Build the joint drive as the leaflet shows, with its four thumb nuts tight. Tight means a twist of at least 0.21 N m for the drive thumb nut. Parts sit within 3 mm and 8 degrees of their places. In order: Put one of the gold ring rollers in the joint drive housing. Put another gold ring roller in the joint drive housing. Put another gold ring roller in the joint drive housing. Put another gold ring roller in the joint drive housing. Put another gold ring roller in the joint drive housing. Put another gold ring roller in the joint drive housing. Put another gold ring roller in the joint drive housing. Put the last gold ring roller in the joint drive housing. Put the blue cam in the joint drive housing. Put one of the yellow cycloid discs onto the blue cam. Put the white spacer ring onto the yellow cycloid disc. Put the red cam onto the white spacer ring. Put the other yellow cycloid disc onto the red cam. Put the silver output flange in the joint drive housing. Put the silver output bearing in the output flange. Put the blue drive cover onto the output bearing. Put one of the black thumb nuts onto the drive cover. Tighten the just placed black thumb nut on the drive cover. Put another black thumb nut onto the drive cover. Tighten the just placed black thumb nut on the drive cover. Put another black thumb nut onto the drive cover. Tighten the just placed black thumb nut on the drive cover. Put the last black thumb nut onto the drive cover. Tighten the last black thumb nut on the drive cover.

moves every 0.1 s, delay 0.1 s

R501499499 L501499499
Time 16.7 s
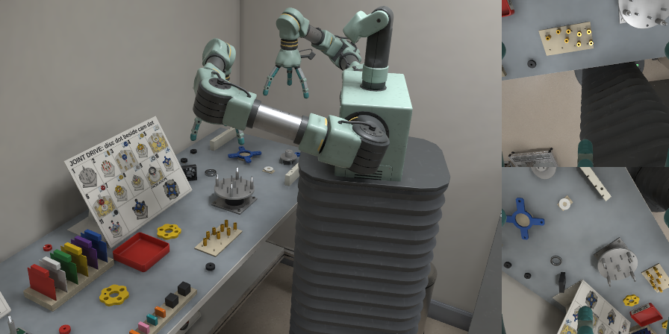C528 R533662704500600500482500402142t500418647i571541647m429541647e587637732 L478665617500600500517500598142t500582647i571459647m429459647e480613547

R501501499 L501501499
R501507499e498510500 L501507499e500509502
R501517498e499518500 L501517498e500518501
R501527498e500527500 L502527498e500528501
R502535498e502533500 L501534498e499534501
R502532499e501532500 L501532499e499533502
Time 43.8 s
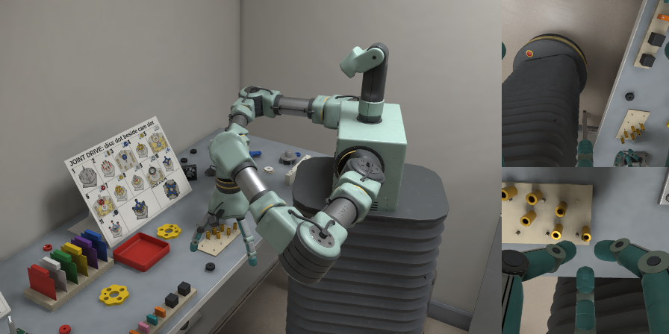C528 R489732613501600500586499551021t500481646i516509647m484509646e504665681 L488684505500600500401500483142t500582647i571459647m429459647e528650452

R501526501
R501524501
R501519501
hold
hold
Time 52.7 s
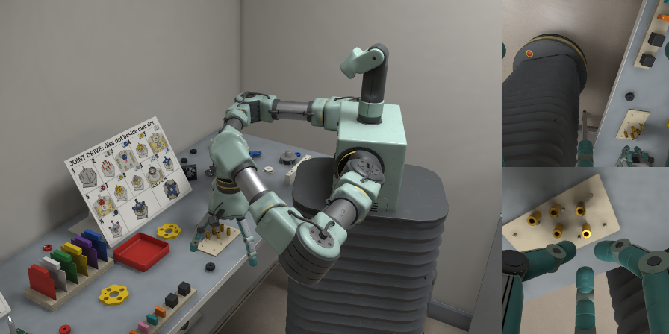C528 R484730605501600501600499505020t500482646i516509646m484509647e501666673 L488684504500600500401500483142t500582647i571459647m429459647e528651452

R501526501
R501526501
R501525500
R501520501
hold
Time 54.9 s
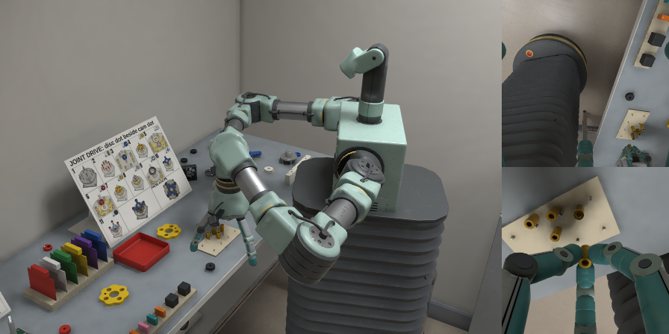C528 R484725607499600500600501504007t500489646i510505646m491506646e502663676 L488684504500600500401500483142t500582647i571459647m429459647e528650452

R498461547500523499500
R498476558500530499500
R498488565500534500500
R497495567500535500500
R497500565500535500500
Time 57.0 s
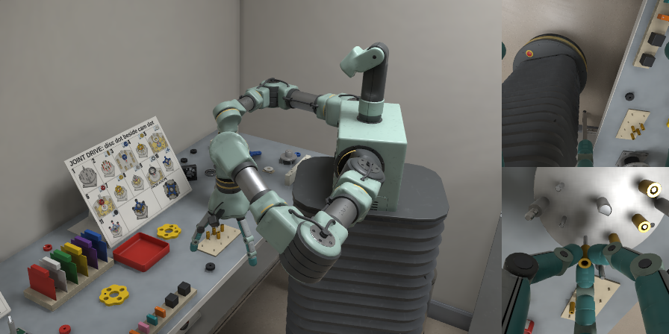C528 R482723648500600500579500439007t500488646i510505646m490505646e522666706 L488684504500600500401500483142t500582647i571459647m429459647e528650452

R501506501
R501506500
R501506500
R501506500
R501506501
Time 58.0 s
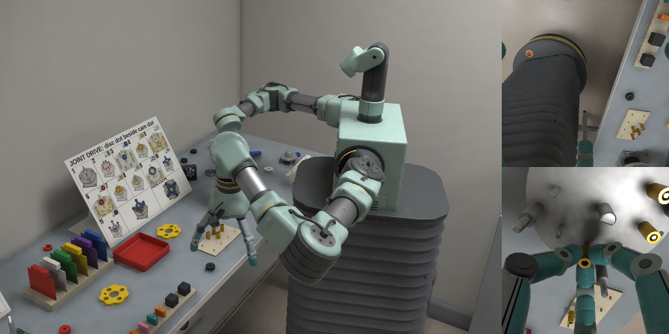C528 R482729648500600500579500439007t500488646i510506646m490505646e522669706 L488684505500600500401500483142t500582647i571459647m429459647e528650452

hold
R501499500
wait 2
Rt500506497i493497496m506495496
Rt500501500i499500500m500500501
Rt500498500i501501500m499501500
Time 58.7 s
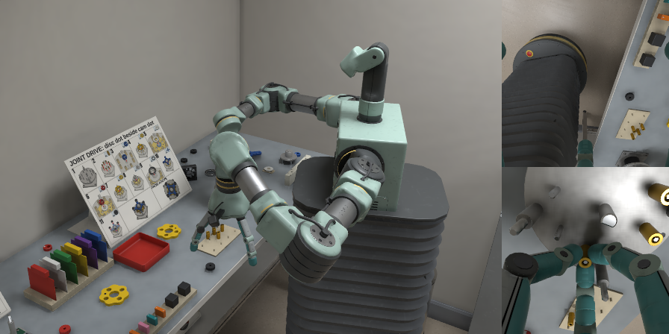C528 R482730648500600500579500439008t500488647i510506647m490506647e522670705 L488684505500600500401500483142t500582647i571459647m429459647e528650452

Rt500497500i502501500m498501500
Rt500496499i503502499m497501499
hold
Rt500499500m498501500
hold
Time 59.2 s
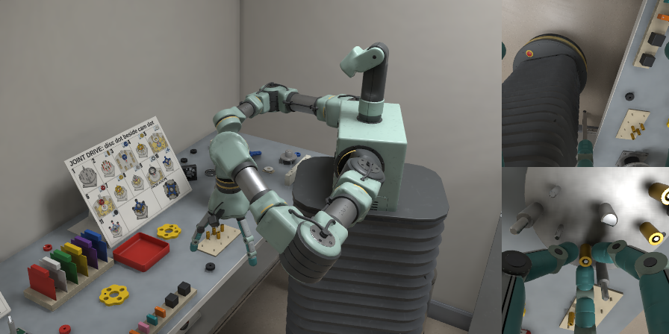C528 R482730648500600500579500439016t500484646i514508646m487507646e522670705 L488684504500600500401500483142t500582647i571459647m429459647e528650452

Rm499501500
hold
R501498501t500499500
hold
R501495501499500500500
R502491501
R502487501
R502484501
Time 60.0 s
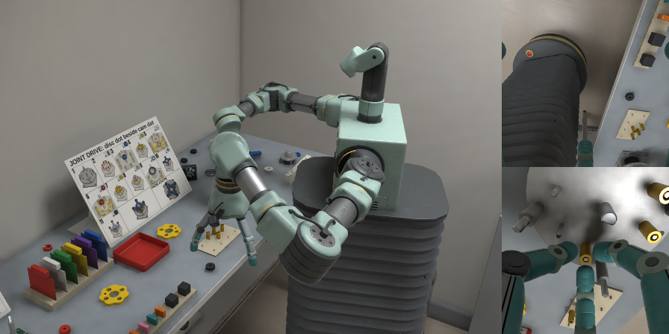C528 R482728648500600500579500439017t500483646i514508646m486508646e522669706 L488684505500600500401500483142t500582647i571459647m429459647e528650452

R501480500
R501472499
R500468490500498500500
R499471475500495500500
R498479457500492500500t500499500i501500500m499501500
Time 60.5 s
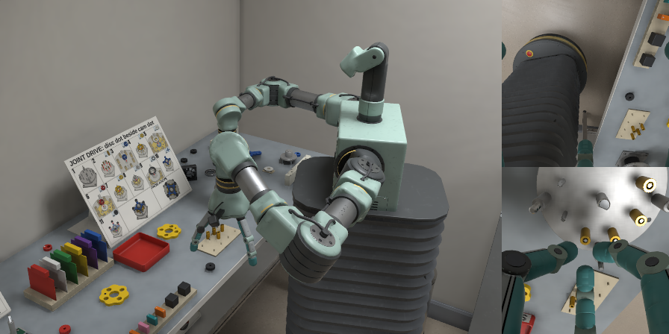C528 R482719646500600499579500439017t500483646i514508646m486508646e522664706 L488684505500600500401500483142t500582647i571459647m429459647e528650452

R496488442500489500500
R495496433500487500500i502501500
R495502430500485500500
R496512435500486500500m499500500
R497524447500488500500
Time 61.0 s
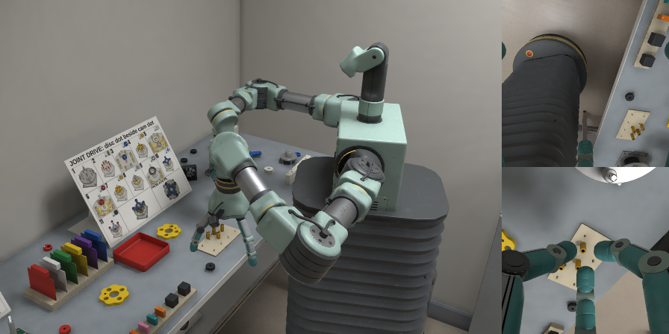C528 R479716623500600500588500453020t500482646i516509646m485509646e509661690 L488684504500600500401500483142t500582647i571459647m429459647e528650452

R499537464499492500500
R500546481499494501500
R501544493t500499500
R501534498
R501526500
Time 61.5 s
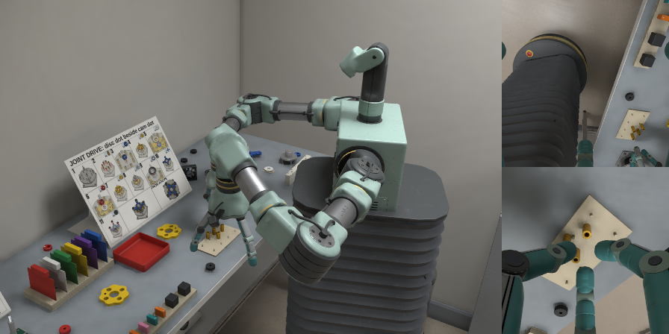C528 R478731611500600500593500462021t500482646i516509646m484509646e503670677 L488684505500600500401500483142t500582647i571459647m429459647e528650452

R501525500500499500500
R501526500
R502525501
R501518501
hold
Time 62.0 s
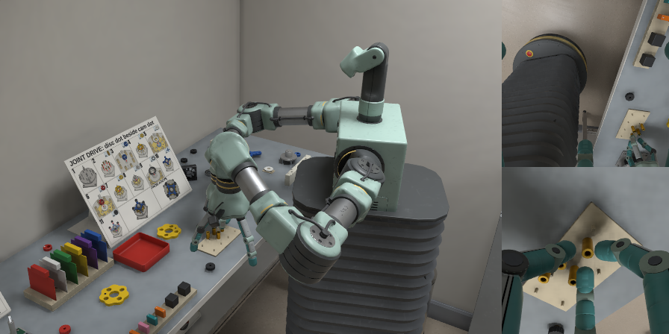C528 R478741610500600500593499463021t500481646i516509646m484509646e503677676 L488684504500600500401500483142t500582647i571459647m429459647e528650452

R501504501
hold
hold
hold
R502498501500500501500t500503500i498499500m502499500
R503498501t500503499i496498498m504498498
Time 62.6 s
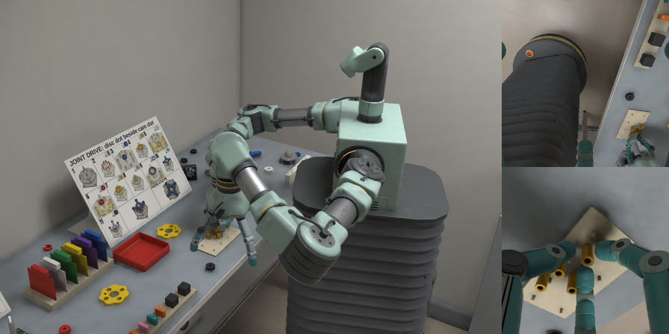C528 R478744611500600500593500463021t500481646i516509646m484509646e504679676 L488684504500600500401500483142t500582647i571459647m429459647e528650452

Rt500503500i498499500m503499500
R503499501t500504500i497498500m504498500
R502499501i498499501m502499501
Rt500504501i497498501m503498501
Rt500504500i497498500m504498500
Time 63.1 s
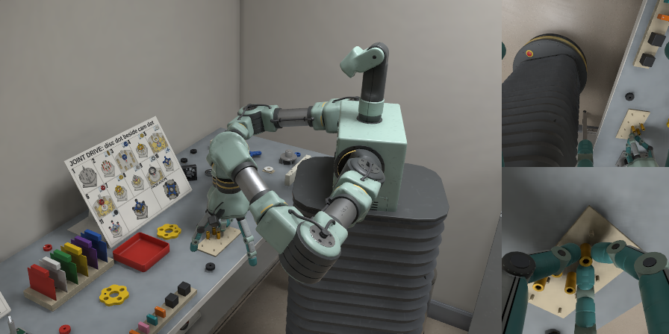C528 R479743611500600500593500463011t500487647i512507647m489507647e504679677 L488684504500600500401500483142t500582647i571459647m429459647e528650452

R501498501t500505500i496497500m504497500
R501493501t500503498i497498498m503498498
R501485501t500506496i492495495m508495495
R501470501t500510494i487492491m513492491
R502455502t500511494i486492491m514492491e496476501
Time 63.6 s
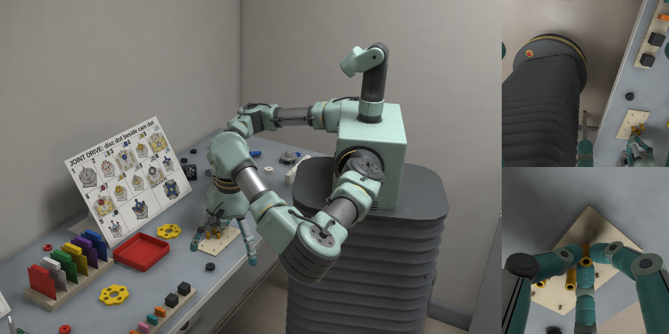C528 R479740611500600500593500463007t500489646i510506646m490505646e504676677 L488684504500600500401500483142t500582647i571459647m429459647e528650452

R503442506
R505436512i487493493m513493492
R507439525
R511447537
R514464551
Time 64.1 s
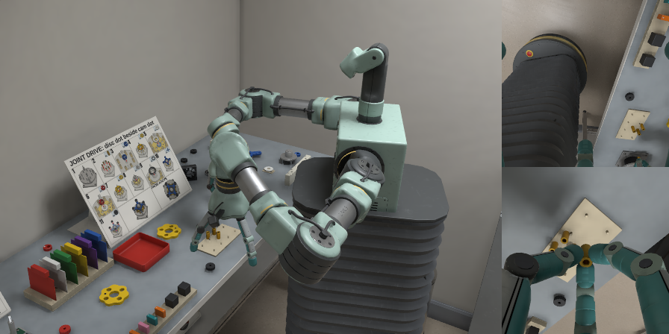C528 R480719615499600500593501463006t500489646i510506646m491505646e504665680 L488684504500600500401500483142t500582647i571459647m429459647e528650452

R516479561500499500500
R518491567
R518497569
R519498569500499499500
R518499569
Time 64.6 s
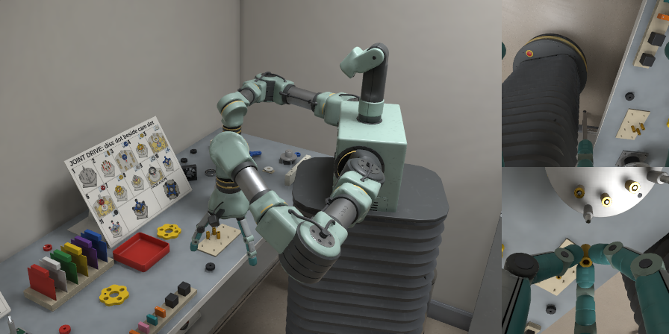C528 R486712639499600499593501464006t500489646i510506646m491505646e516658700 L488684505500600500401500483142t500582647i571459647m429459647e528650452

R518501568501498500500
R517505564
R514513550
R509521535
R505525518
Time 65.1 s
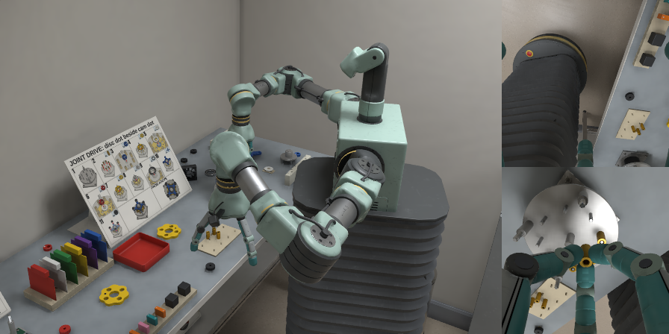C528 R493715664499600500594501466006t500489646i510506646m491505646e536658718 L488684505500600500401500483142t500582647i571459647m429459647e528651452

R502523508
R501514502
hold
hold
hold
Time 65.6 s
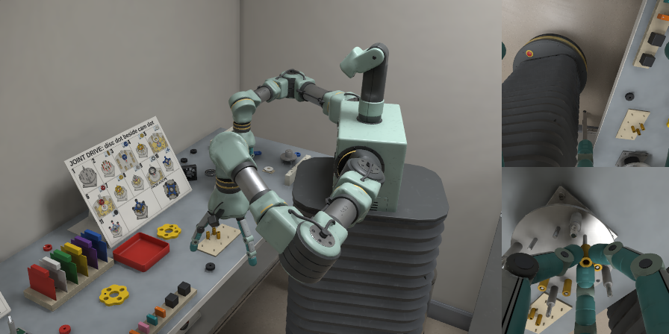C528 R494722667499600500594501466006t500489646i510506646m491506646e540662720 L488684505500600500401500483142t500582647i571459647m429459647e528650452

R501500500
R501501500
R500503499499500499500
R500504499
R500505499
R501506500500500500500
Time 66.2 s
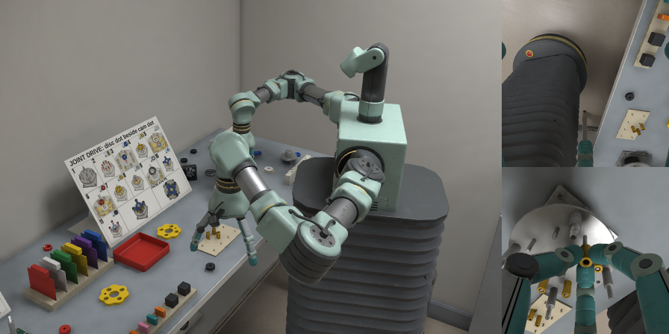C528 R493723667500600500594499466006t500489646i510506646m491506646e540662720 L488684505500600500401500483142t500582647i571459647m429459647e528650452

R501506500
R501506500
R501506500
R501506500
R502507500
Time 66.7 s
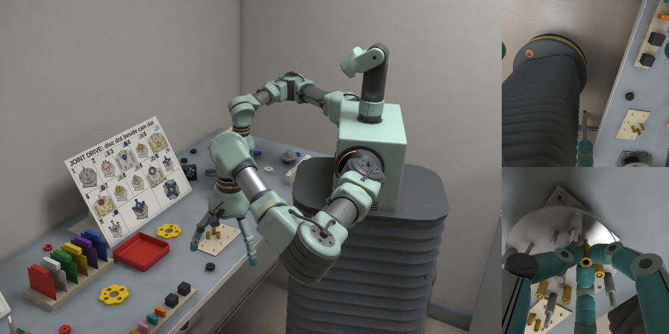C528 R493726667500600500594500466006t500489646i510506646m491505646e539664720 L488684505500600500401500483142t500582647i571459647m429459647e528650452

R502507500
R502507500
R501506500
R501505500
hold
